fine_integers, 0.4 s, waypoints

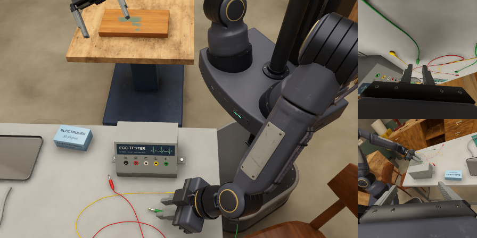R 464 -202 266, 9 85 -52, 89 -31 -35, 110. L 546 228 33, 48 -52 -71, 74 67 1, 26. Camera 672 493 761, -33 -52 -79, -85 53 0
46407,-20181,26623,-19184,-11046,-7254,11000,54618,22824,3325,9733,21833,-3965,2575

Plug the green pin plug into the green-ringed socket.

46415,-20185,26620,-19182,-11053,-7261,11000,55186,22445,1473,9731,21839,-3953,2575
